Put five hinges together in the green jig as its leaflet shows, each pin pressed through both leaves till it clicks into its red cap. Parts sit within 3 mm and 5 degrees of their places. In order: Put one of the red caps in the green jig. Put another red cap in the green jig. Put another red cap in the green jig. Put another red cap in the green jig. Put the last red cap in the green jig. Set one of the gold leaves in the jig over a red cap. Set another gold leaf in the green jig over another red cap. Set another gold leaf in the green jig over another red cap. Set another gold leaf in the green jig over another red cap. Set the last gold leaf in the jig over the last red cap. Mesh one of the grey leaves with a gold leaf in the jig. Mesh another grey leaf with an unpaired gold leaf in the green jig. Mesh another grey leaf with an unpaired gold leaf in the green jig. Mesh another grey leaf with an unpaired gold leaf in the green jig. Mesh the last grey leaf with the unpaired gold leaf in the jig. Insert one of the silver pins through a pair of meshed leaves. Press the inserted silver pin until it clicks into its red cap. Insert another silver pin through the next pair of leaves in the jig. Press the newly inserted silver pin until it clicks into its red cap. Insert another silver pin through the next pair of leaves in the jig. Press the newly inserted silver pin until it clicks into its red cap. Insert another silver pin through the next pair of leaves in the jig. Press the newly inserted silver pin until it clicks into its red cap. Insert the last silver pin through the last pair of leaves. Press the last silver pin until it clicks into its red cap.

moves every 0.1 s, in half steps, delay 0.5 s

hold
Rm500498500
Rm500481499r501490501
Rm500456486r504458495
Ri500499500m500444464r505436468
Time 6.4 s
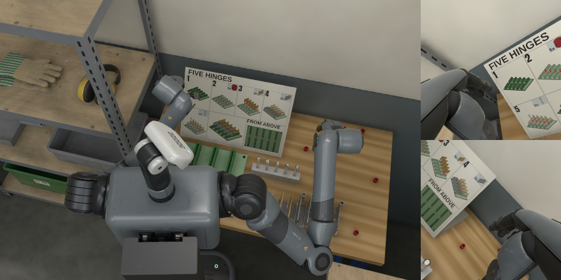C560 R589825430500600500501500600096t517487622i529606624m506607625r482607621e565821334 L463815474499600500500500400096t517513622i529394623m506393625r482393621e419832409

Rm500456457r504446448
Rm500479467r501474452
hold
Rm500498493r500500492
Ri500499501m500500495r500500497
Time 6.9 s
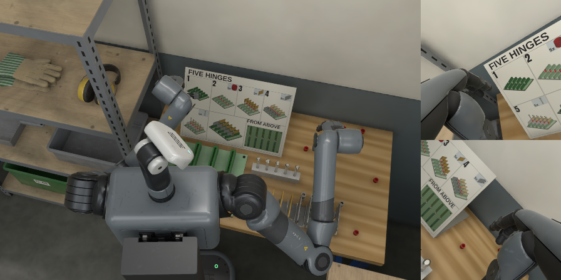C560 R589825430500600500501500600087t517487622i529606624m506576618r484581621e565821334 L463815474499600500500500400096t517513622i529394623m506393625r482393621e419832409

R505500504t500506502i499489502r500500499
R515500510501502498500t500511502i498483502
R534498523501502496500t500512502i499486501
R554498538500504496500t500511500i499490499
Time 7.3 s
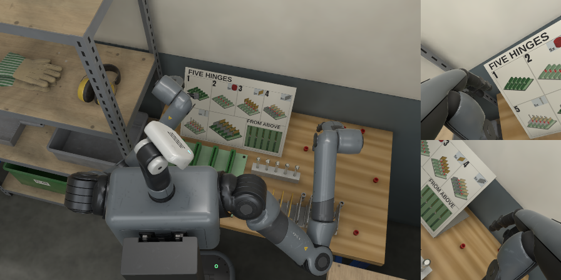C560 R589825430500600500501500600071t517487622i529605624m506544579r487540568e565821334 L463815474499600500500500400096t517513622i529394623m506393625r482393621e419832409

R570500548500504494500t500510499i500498499
R578500553501506492500i500497500
R581508556501506492500t500505500i499493500r500500499
R579520556504506491500t501514500i499483499m500500497r500500497
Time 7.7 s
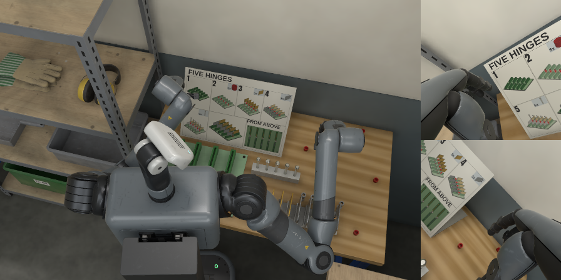C560 R591825432501600500501500600057t517494624i528592626m506544575r487540567e566820335 L463815474499600500500500400096t517513622i529394623m506393625r482393621e419832409

R573538549504506491500t500501500i500501500m500500501r500501500
R565556544502508490500i501506500m500500501r500500501
R558572539502508490500
R551582534502506490500
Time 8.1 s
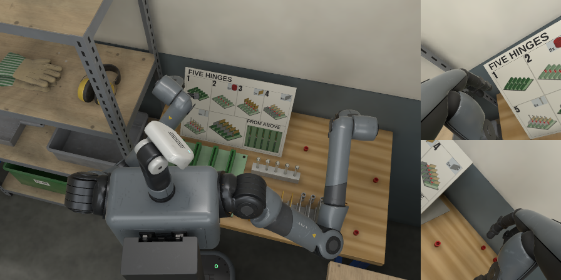C560 R607826443505600500505500600043t517506623i527586625m506544575r487540567e574817344 L463815474499600500500500400096t517513622i529394623m506393625r482393621e419832409

R546584530504506491500
R546584532504506491500
R546584532502506490500
R547586533502506490500
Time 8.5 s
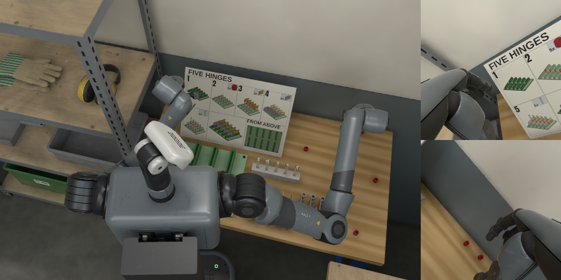C560 R623836453511599500510499600038t517509623i527584625m506544575r487540566e578814354 L463815474499600500500500400096t517513622i529394623m506393625r482393621e419832409

R544582531504506491500
R541574528503504493500
R530558522500504494500
R518538513500504494500
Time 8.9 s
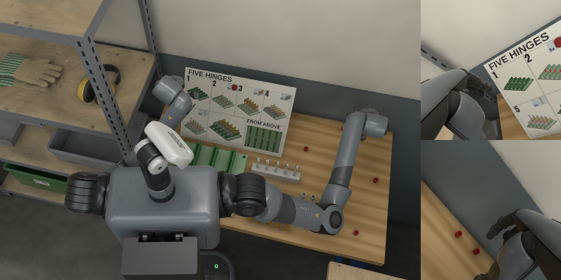C560 R634854461517599500514497599041t517507623i527585625m506544575r487540567e577817361 L463815474499600500500500400096t517513622i529394623m506393625r482393621e419832409

R508520507
hold
hold
hold
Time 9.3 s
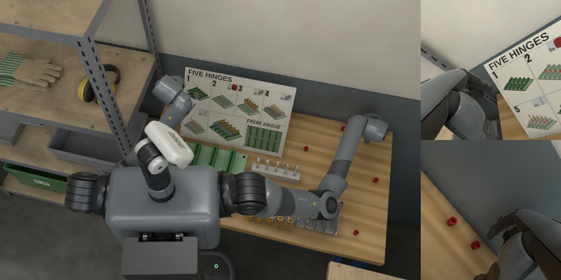C560 R643871467522598500517496598041t517507623i527585625m506544575r487540567e575818373 L463815474499600500500500400096t517513622i529394623m506393625r482393621e419832409

R499502502
R500508506
R498516512
R497522514
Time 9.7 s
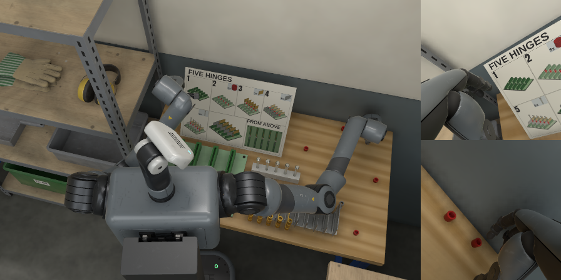C560 R645874468524597500518495598041t517507623i527585625m506544575r487540567e574819378 L463815474499600500500500400096t517513622i529394623m506393625r482393621e419832409

R499526515
R499526508
R499524504
R500522500
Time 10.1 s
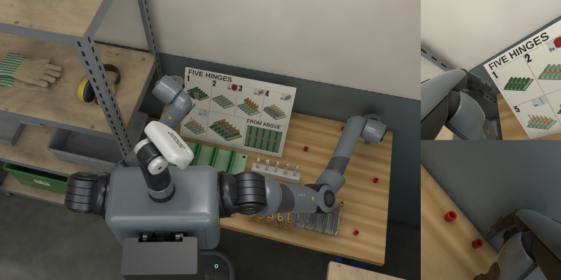C560 R645876469524597500518495598041t517507623i527585625m506544575r487540567e574819378 L463815474499600500500500400096t517513622i529394623m506393625r482393621e419832409

R498518499
R499514497
R501514498502498501500
hold
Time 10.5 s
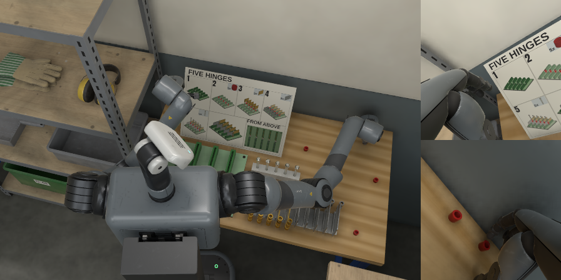C560 R645881472524597500518496598041t517507623i527585625m506544575r487540567e573819383 L463815474499600500500500400096t517513622i529394623m506393625r482393621e419832409

Rt502501501
R501512496
R501508496500500500500
R501506496t502502501
